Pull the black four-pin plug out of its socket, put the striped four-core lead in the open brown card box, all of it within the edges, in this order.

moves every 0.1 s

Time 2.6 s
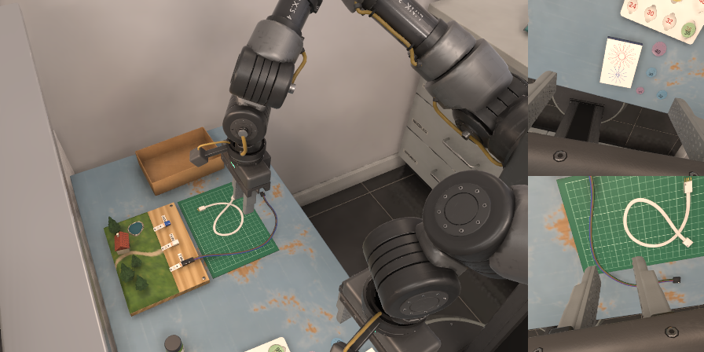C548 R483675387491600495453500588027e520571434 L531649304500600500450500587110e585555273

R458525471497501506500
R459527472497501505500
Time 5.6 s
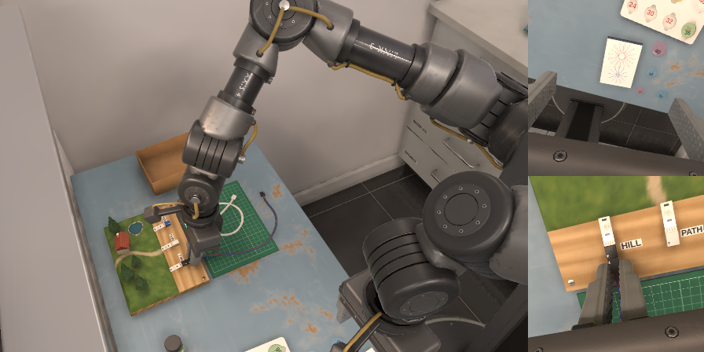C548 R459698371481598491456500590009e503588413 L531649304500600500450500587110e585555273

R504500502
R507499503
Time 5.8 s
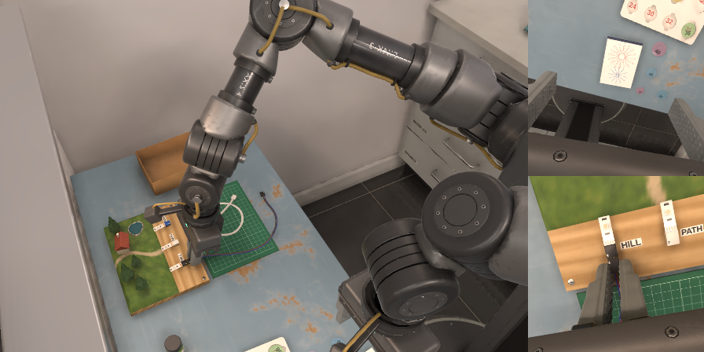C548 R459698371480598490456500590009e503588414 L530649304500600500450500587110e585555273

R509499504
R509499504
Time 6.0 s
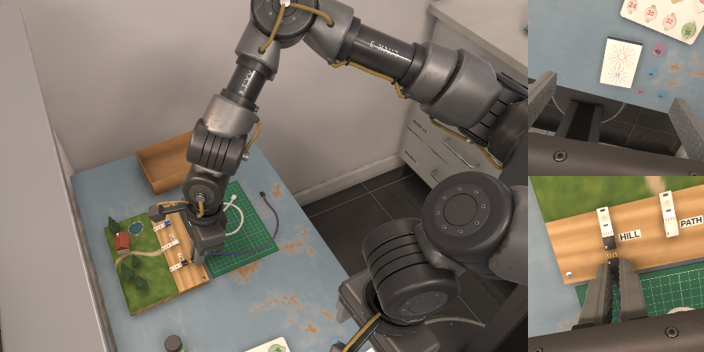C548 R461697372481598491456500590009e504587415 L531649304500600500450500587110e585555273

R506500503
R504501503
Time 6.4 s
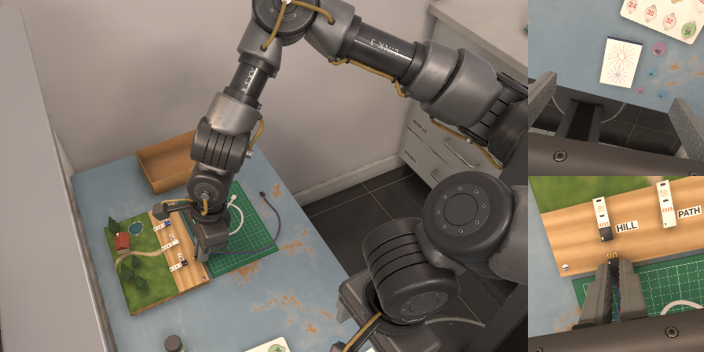C548 R463698373481598491456500590009e504587416 L531649304500600500450500587110e585555273

hold
hold
R505493502
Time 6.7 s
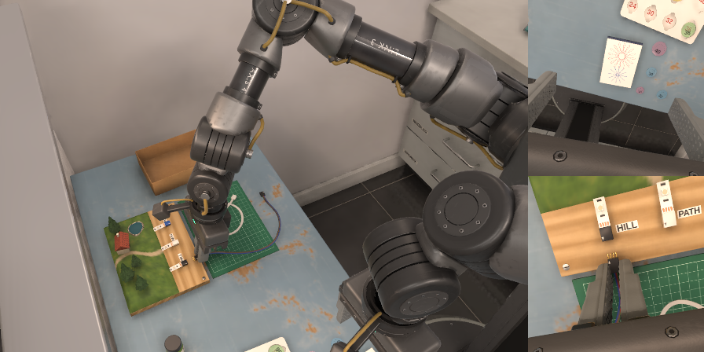C548 R463697373481598491456500590009e504587416 L531649304500600500450500587110e585555273

R510486505500500501500
R516474510499499502500
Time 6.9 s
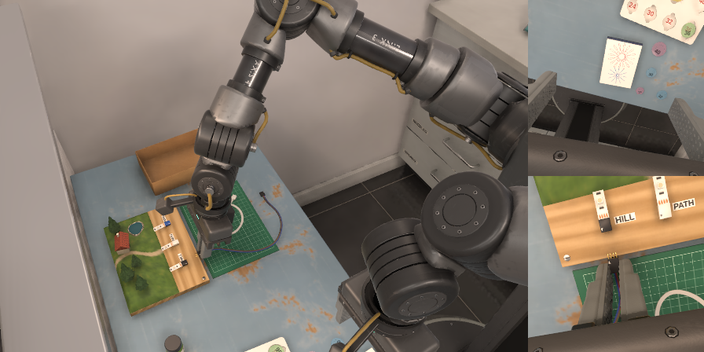C548 R465694375480598491456500590009e505585418 L530649304500600500450500587110e585555273

R522464514498499503500
R525454516497498504500
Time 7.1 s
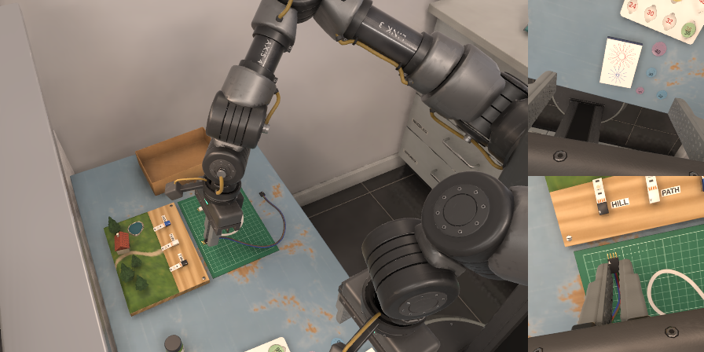C548 R470686378478597488455500589009e510581425 L531649304500600500450500587110e585555273

R525450517497498505500
R521448516497498506500
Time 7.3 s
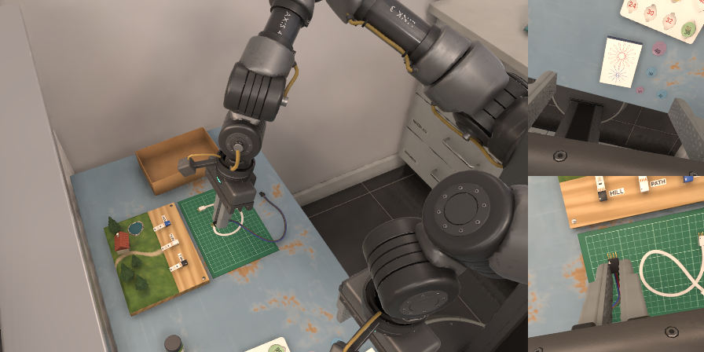C548 R474676381474595486453500588009e516576434 L531649304500600500450500587110e585555273

R517447516497498507500
R513446518496498507500
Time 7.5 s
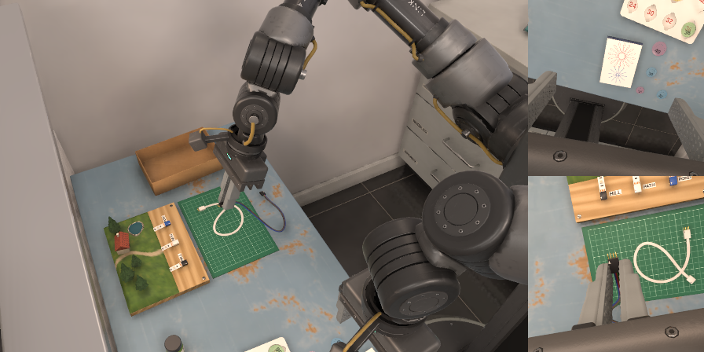C548 R478665384469594483452500588009e524573443 L531649304500600500450500587110e585555273

R510446520496497507500
R506446522496497507500
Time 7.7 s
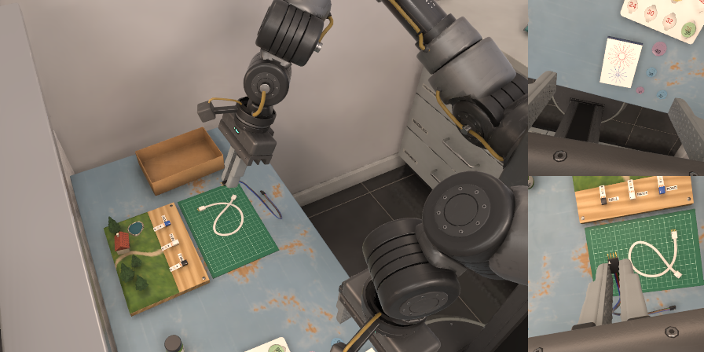C548 R479657387466592480450501587009e532572451 L531649304500600500450500587110e585555273

R502446524496498508500
R496445525495498509500
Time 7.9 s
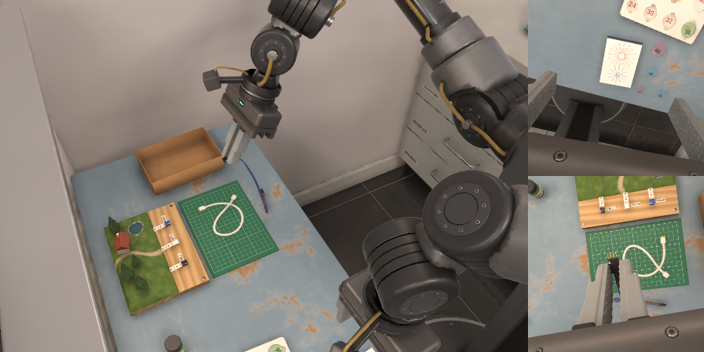C548 R480644393460588475449501586009e540573459 L531649304500600500450500587110e585555273

R491446526495498509500e533507526
R485448527495497508500
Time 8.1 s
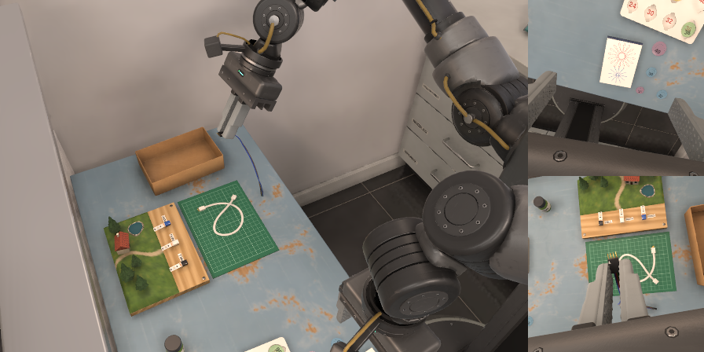C548 R478633398455585471447501585009e547575465 L531649304500600500450500587110e585555273

R480451529496498508500
R475455531496498508500
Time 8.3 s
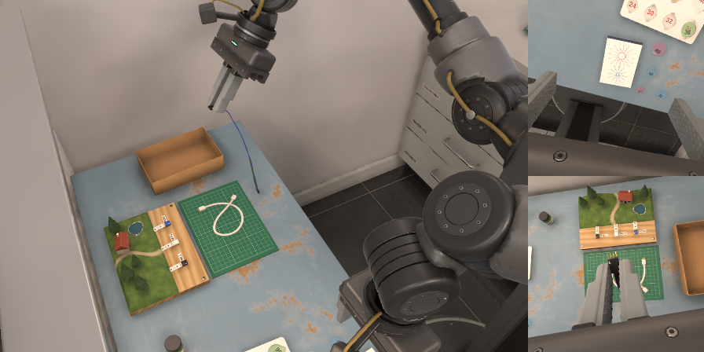C548 R473623404451581468445500584009e551576468 L531649304500600500450500587110e585555273

R472462533496498508500
R468473535495498508500
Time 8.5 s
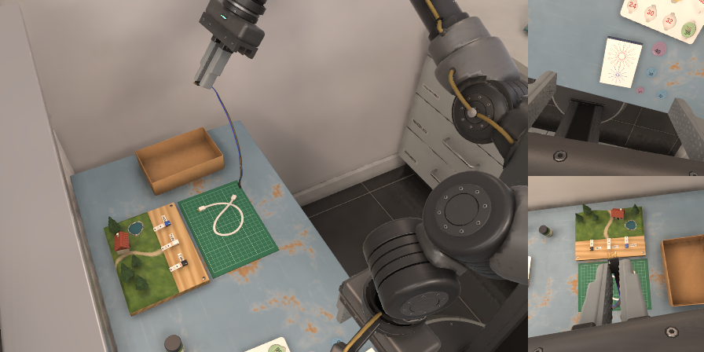C548 R468616411448577464444500583009e553577469 L531649304500600500450500587110e585555273

R464484537495498507500
R460492534496499506500
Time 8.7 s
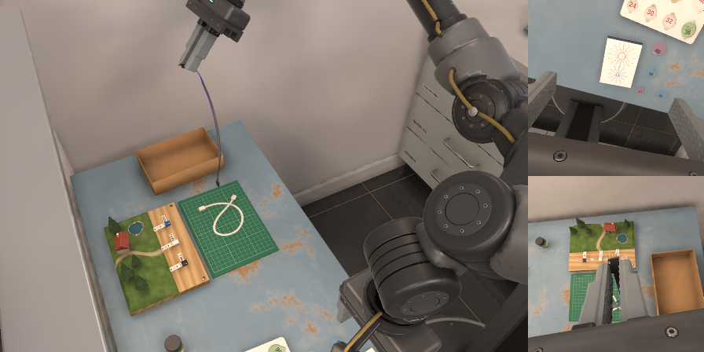C548 R460613418445574460442501582009e553580471 L531649304500600500450500587110e585555273

R458497528497499505500
R457499521498500505500
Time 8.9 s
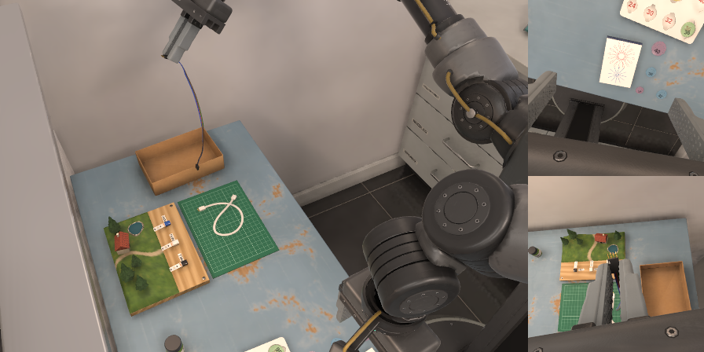C548 R452613424443571459441501581009e550581470 L531649305500600500450500587110e585555273

R458499517498500505500
R460498515499500504500
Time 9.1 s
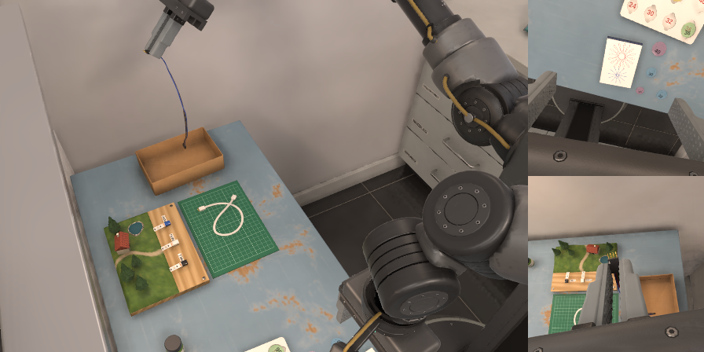C548 R443613427442569457441500581009e546580467 L531649304500600500450500587110e585555273

R462499513499500503500
R464499510499500502500
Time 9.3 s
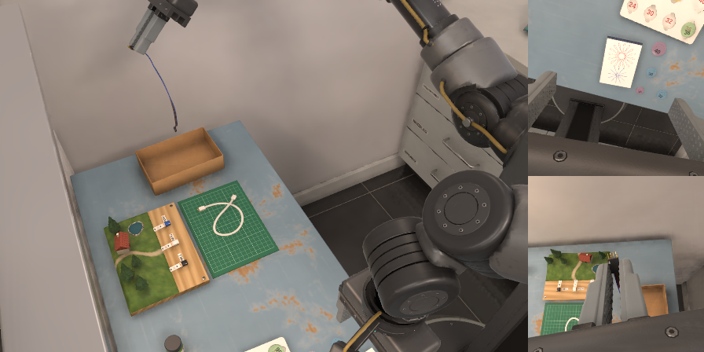C548 R436613430441568457441500581009e542579463 L531649304500600500450500587110e585555273

R466499508499500502500
R471499506499500502500
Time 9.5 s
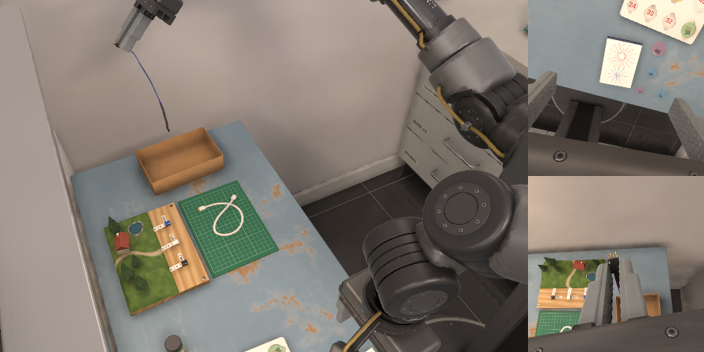C548 R429612432440567456441500581009e537577459 L531649304500600500450500587110e585555273

R478500504
R487500502
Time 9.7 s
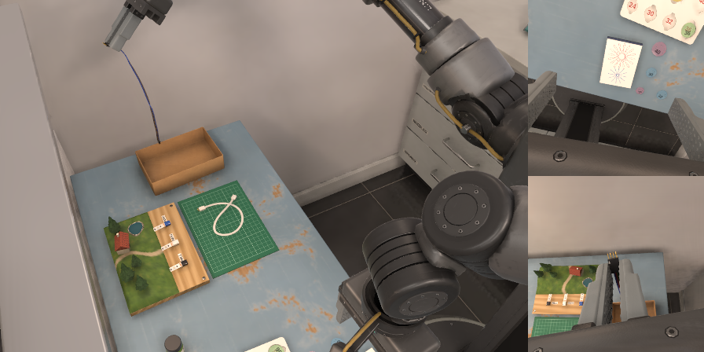C548 R425613432440567456441500581009e533577456 L531649304500600500450500587110e585555273

hold
hold
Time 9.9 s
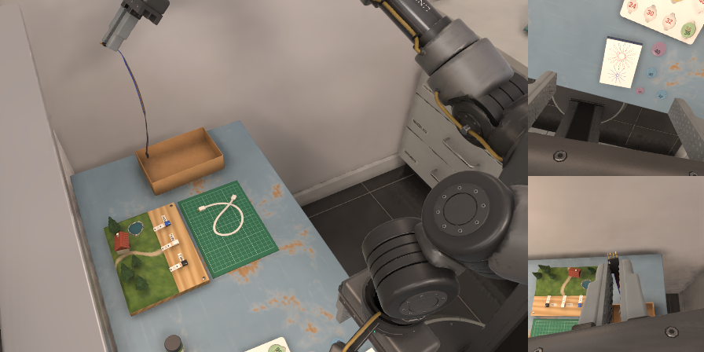C548 R425612433440566456441500581009e532577455 L531649304500600500450500587110e585555273

hold
hold
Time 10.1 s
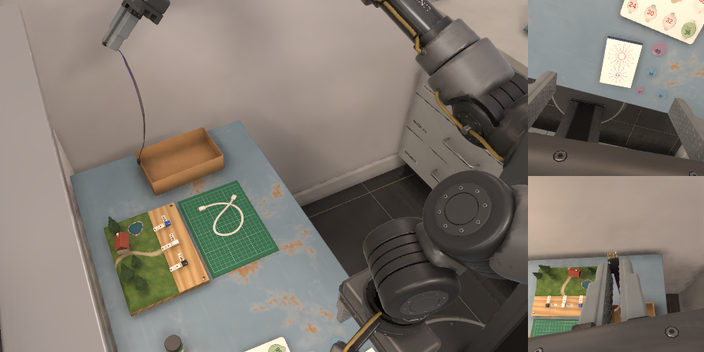C548 R425612432439566456441500581009e532577455 L531649304500600500450500587110e585555273

hold
hold
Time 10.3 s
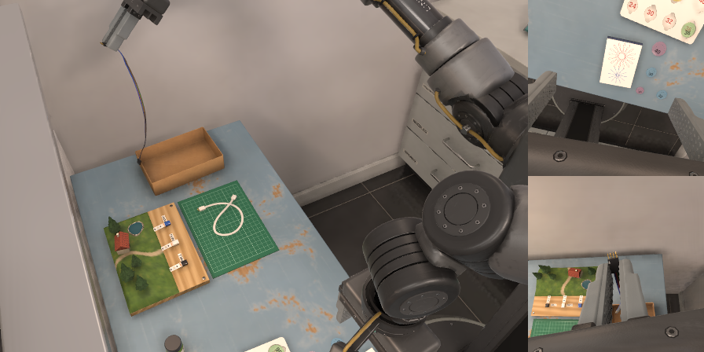C548 R425612432440566456441500581009e532577455 L531649304500600500450500587110e585555273

hold
hold
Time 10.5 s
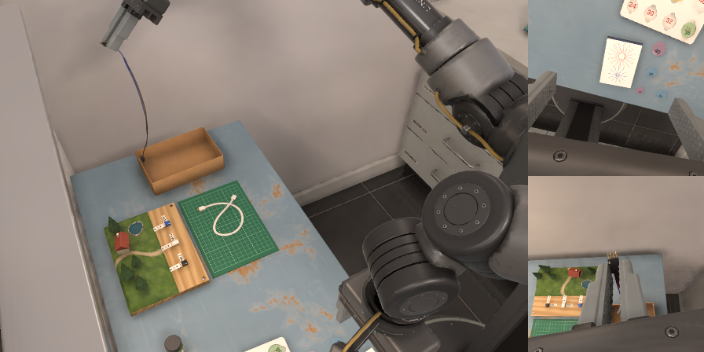C548 R425612432440566456441500581009e532577455 L531649304500600500450500587110e585555273

hold
hold
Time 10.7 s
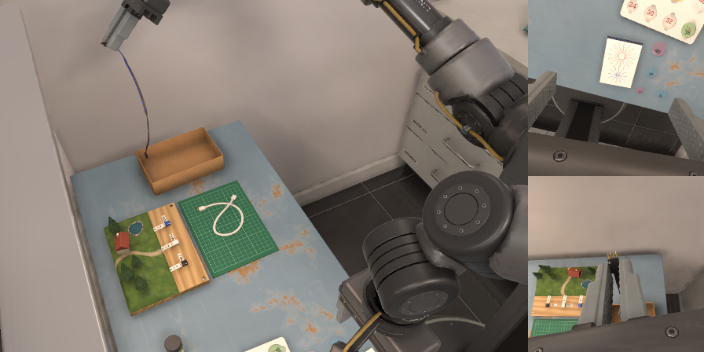C548 R425612432440566456441500581009e532577455 L531649304500600500450500587110e585555273

hold
hold
